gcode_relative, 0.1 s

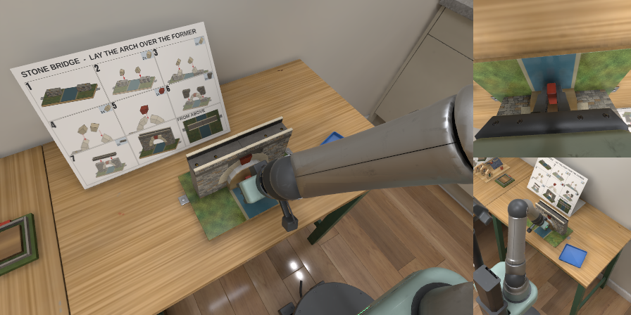R 484 192 36, 46 0 -89, 0 100 0, 15. Camera 247 386 598, 48 -29 -82, -48 -88 3

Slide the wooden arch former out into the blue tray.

G91 G1 X-6.0 Y0.3 Z0.0 A0.0 B0.0 C0.0 S0.0
